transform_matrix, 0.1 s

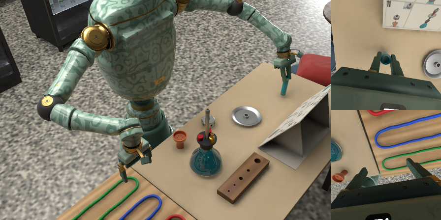R 416 -390 213, 0 0 -100, 0 -100 0, 110. L 498 576 120, 33 -6 -94, -19 -98 0, 26. Base. Camera 1087 -844 1213, -55 51 -67, 72 70 -6
right matrix: 1.000 0.001 -0.001 0.416 0.001 -1.000 -0.001 -0.390 -0.001 0.001 -1.000 0.213; gripper: 0.110
left matrix: 0.924 -0.186 0.334 0.498 -0.177 -0.982 -0.059 0.576 0.340 -0.005 -0.941 0.120; gripper: 0.026
base: 0.000 0.000 0.000

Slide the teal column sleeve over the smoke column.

right matrix: 1.000 0.001 0.000 0.415 0.001 -1.000 -0.001 -0.390 0.000 0.001 -1.000 0.213
left matrix: 0.918 -0.222 0.329 0.498 -0.210 -0.975 -0.074 0.560 0.337 -0.001 -0.942 0.164; gripper: 0.000
